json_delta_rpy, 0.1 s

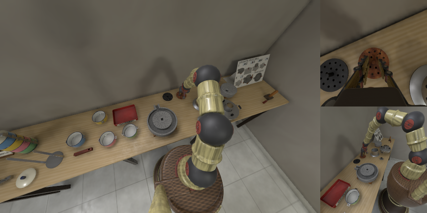R 742 -164 37, 41 -10 -91, -24 -97 0, 32. Head -9 57. Camera 49 179 943, 53 -8 -85, -15 -99 0

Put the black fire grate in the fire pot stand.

{"arm": {"position": {"x": -1.0, "y": 3.8, "z": 14.5}, "rotation": {"roll": 0.0, "pitch": -0.2, "yaw": 0.5}, "grip": 0.35}}
